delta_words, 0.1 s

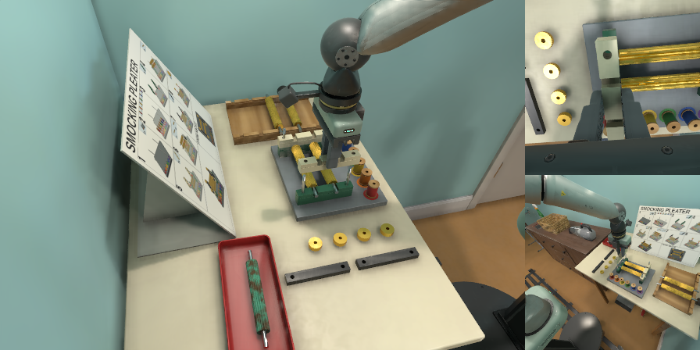R 123 478 523, 0 100 0, -22 0 98, 17. Camera 612, -1 71 71, 100 1 0

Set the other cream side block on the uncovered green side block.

R down 10 tipaway 0 close 17
